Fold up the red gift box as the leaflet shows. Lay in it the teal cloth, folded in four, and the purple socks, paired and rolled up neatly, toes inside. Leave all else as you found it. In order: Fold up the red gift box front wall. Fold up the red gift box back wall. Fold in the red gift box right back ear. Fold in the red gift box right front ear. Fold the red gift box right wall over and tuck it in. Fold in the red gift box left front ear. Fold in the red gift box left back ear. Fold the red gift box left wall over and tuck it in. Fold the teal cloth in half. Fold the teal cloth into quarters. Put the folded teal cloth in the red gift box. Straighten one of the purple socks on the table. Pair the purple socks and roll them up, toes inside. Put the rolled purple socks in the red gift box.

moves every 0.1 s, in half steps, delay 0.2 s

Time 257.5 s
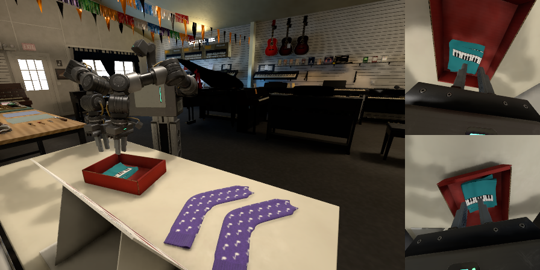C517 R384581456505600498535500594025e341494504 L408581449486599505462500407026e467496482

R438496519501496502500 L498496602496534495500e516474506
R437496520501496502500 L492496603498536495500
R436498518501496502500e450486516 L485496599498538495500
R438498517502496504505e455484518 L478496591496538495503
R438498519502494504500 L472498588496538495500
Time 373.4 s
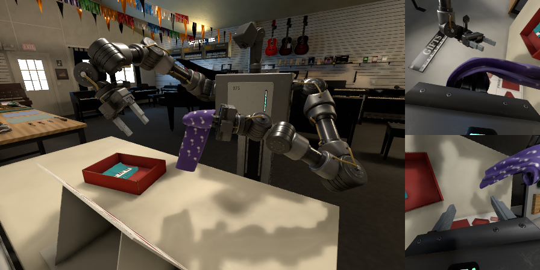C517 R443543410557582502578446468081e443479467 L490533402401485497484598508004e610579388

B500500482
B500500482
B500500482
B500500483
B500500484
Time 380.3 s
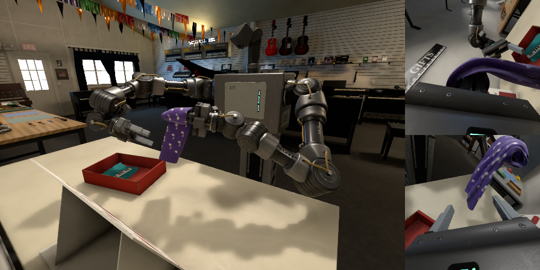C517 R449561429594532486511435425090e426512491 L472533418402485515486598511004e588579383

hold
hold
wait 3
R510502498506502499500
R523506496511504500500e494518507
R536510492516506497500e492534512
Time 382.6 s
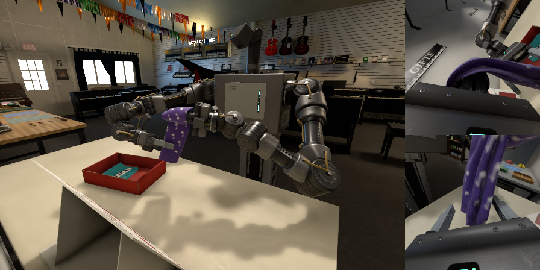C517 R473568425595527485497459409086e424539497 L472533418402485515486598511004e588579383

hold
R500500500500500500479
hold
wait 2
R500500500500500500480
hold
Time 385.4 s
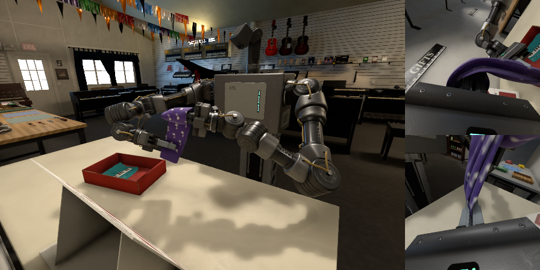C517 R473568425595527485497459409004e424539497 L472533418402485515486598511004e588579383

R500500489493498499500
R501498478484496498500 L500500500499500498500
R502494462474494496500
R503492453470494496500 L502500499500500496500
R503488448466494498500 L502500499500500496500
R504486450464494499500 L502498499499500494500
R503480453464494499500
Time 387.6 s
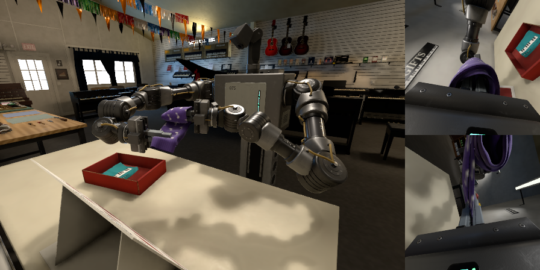C517 R475546394599507484506400497004e438524472 L472534418401496515497600508004e586570377

R504468498465500500500 L500502500497500499500
R502468499465500500500 L500500500497500499500
R501470502464498503500 L501500502497500499500
R502470504464498503500 L500500500497500497500
R502470505464500503500 L500500500497500497500
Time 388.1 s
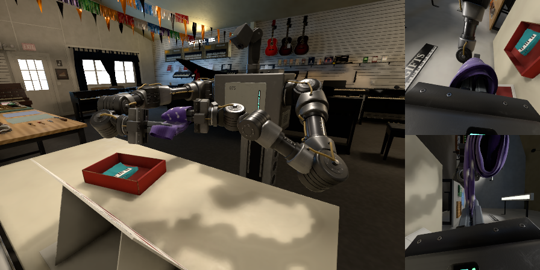C517 R475538394599503484507404528004e437523475 L472533418401498515499600505004e586569376

R503472507466500502500 L500498500496500500500
R501474508468500501500 L500500500496500500500
R501478508470500501500 L500500500
R503484507477500502500 L500500500497500499500
R502490505483500501500
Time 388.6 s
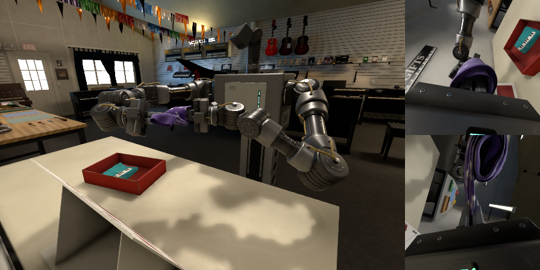C517 R475530395599501484509417555004e434522478 L472533418401500515500600501004e586567375

hold
R500498500
hold
hold
R500500500498500501500
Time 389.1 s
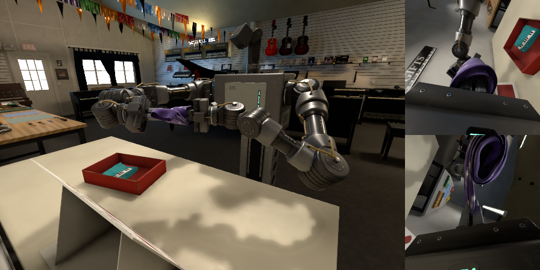C517 R476529396599499484510423563004e433523479 L472533418401500516500600500004e586567375

hold
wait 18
R501494502492500501500 L503500501497500499500
R502488505484500503500 L503498501494500501500
R502480510474500505500 L502498499490500502500
R502476514466500507500 L500500500487500501500
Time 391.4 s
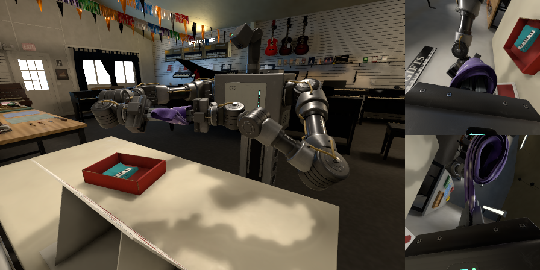C517 R476528396599500484510426566004e432522480 L472533418401500515500600499004e586567375

R501476517461500507500 L500500500486500502500
R501478517460500505500 L500500500486500502500
R504480518462500504500 L500500500484500503500
R502482519463500506500 L500500500484500503500
R502482519461500507500 L501500502484500503500
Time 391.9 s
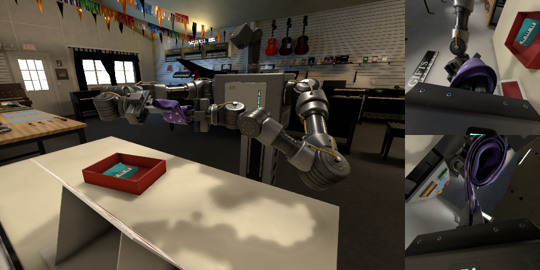C517 R476523400599500484513449585004e429521485 L472533418401500516498599487004e586566375

R503484521461500507500 L501500502485500500500
R505486520463500506500 L501500502483500501500
R503488521463500506500 L500500500484500503500
R504488523460500505500 L500500500484500503500
R504490523460500505500 L500500500484500503500
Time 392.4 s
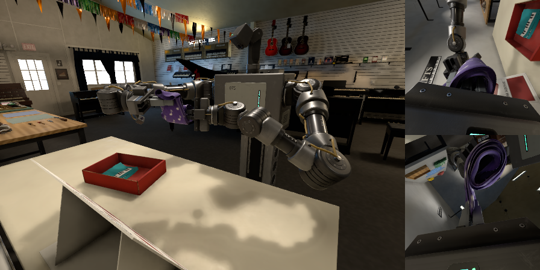C517 R477519405599500484516480597004e425521491 L472533418401500515496596473004e586566374

R502492523463500506500 L500500500483500501500
R502494523463500506500 L500500500483500501500
R504496523461500507500 L500500500482500504500
R504498523461498507500 L501500502482500504500
R503498521461498507500 L501500502482500504500
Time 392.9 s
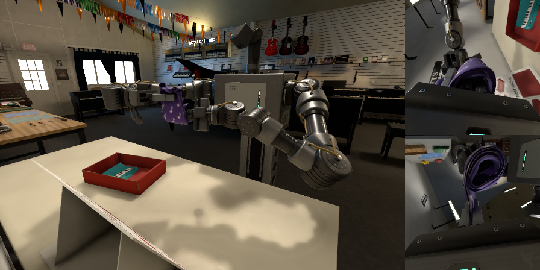C517 R478517410599500484516514598004e422520497 L472533418401501516494591459004e586565374

R503498521461500507500 L500500500481500502500
R503500521463500506500 L500502500481500502500
R503502521463500506500e494492520 L500500500481500502500
R505504520462500504500e492490517 L500500500482500504500
R503504521460500505500e493490519 L502500499482500504500
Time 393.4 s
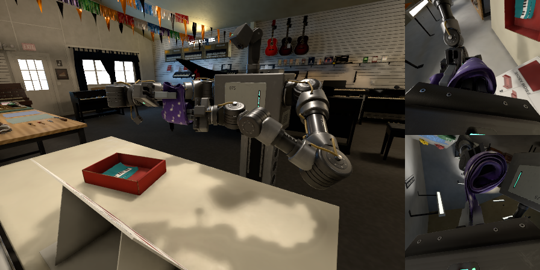C517 R479517416599500484514546588004e420519502 L472533418401500516492583445004e586565374

R502506519463500506500e492498517 L502500499481500502500
R502506519461500507500 L500498500479500503500
R504506518461500507500 L500500500479500503500
R503508516461500507500 L500500500479500503500e503494497
R502508514463498506500 L502500499479500503500
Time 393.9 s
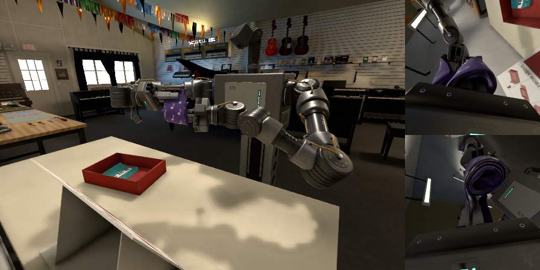C517 R479519420599500484511573567004e419518507 L472533418401500516489573432004e587564374

R502510514463498506500 L502500499480500505500
R502512514461500507500 L500500500480500505500
R502512514461500507500 L500500500479500503500
R501512513463500506500 L500500500479500503500
R502510510463500506500 L500500500479500503500
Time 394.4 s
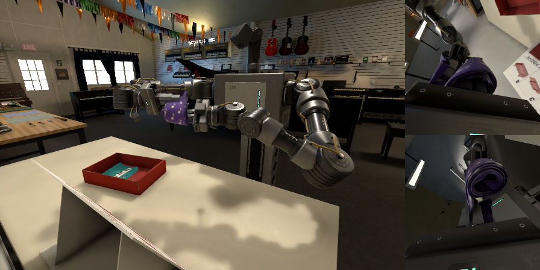C517 R480521424599500484506592539004e418516510 L472533418401500516487559420004e587564373

R502512510463500506500 L501500497479498503500
R502512510461500507500 L501498497479498503500
R500512509465500505500 L500498500479500503500
R501510506469498505500 L501498502482500504500
R500508504476498504500 L500500500486500502500
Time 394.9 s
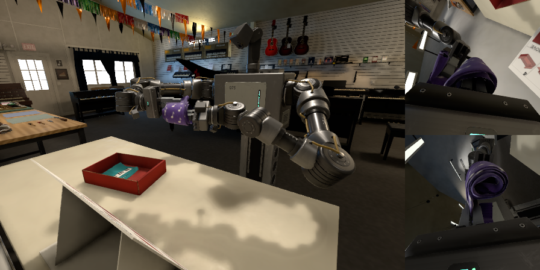C517 R480524426599500484501600507004e417515511 L472533418401501515487543411004e587563373

R502506504482500504500 L502500499490500502500
hold
R501500502496500500500
hold
hold
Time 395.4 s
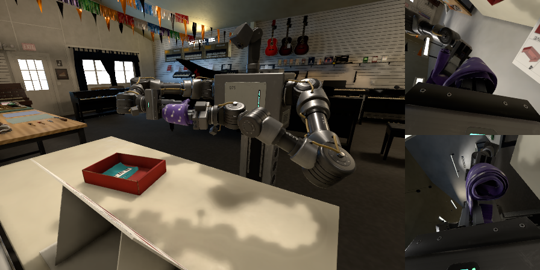C517 R480526427599500484498600492004e417515511 L472533418401500515486534407004e587563373

hold
L500500500
R501500502
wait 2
R500502500494500501500 L499500498498500501500
R500502500486500502500 L499500498494500501500
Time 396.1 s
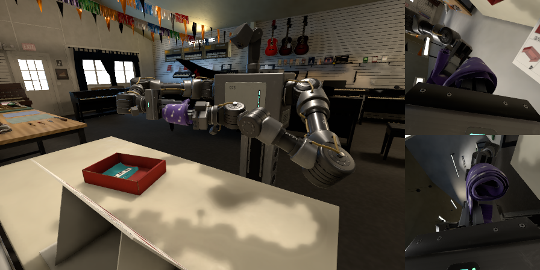C517 R480526427599500484499600491004e417515511 L472533418401500515486535407004e587563373

R501504502476500504500 L499500498492500501500e502492495
R501506502469500505500 L500500500492500501500
R501508502466500507500 L500500500492500501500
R500508500463498506500 L500500500492500501500
R500508500463498506500e503494488 L502500499492500501500
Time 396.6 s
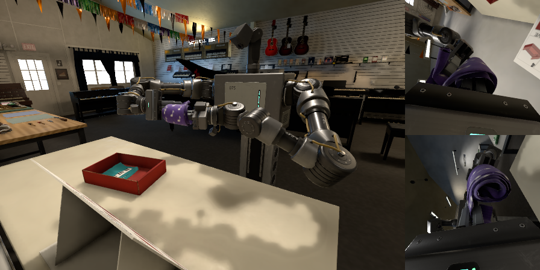C517 R480527427599500484495595471004e418515511 L472533418401500515485529405004e587562372

R500508500465500505500 L502500499492500501500
R500506500466500507500 L502498499490500502500
R501508502465500505500 L500498500489500500500
R499508503465500505500 L500500500489500500500
R498508501465500505500 L500500500492500501500
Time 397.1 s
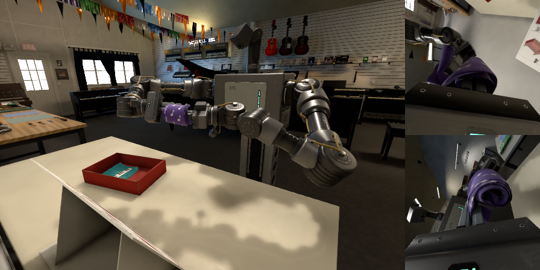C517 R480529427599500485491581443004e418514509 L472533418401500515485521403004e588562372

R498508501463500506500 L500500500492500501500
R500508500463500506500 L500498500492500501500
R500508500465500505500 L500500500490500502500
R500508500466500507500 L500500500490500502500
R499510498464500508500 L502500499490500502500
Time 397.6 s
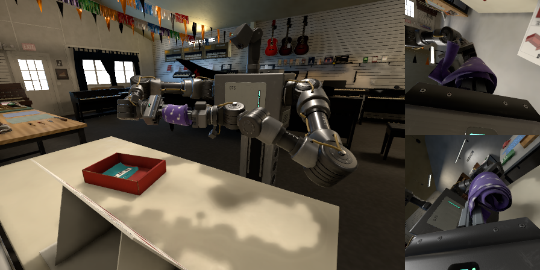C517 R480531427599500484487560421004e419514508 L472533418401500516485513402004e588562372

R501508497463500506500 L502498499490500502500
R501508497465498505500 L503498501489500500500
R499508498465500505500 L500500500491500500500
R497508499468500506500 L500500500492500501500
R499508498471500504500 L500500500492500501500
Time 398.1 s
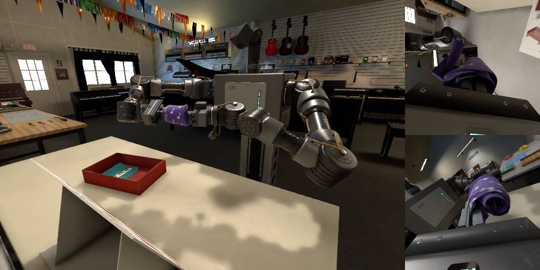C517 R480533426599500485485532406004e419514505 L472534418401501516485505401004e588561372

R499506498477500504500 L500498500492500501500
R502504499484500503500
R500502500490500502500
hold
hold
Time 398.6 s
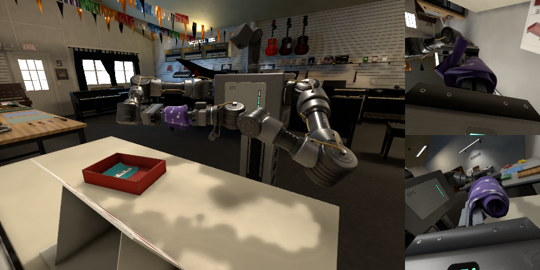C517 R480535426599500484484514402004e420514504 L472534418401500516484500401004e588561372

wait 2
R502500504500500500510
R501500508500498500514
R502500510
R502500510
hold
R501502502
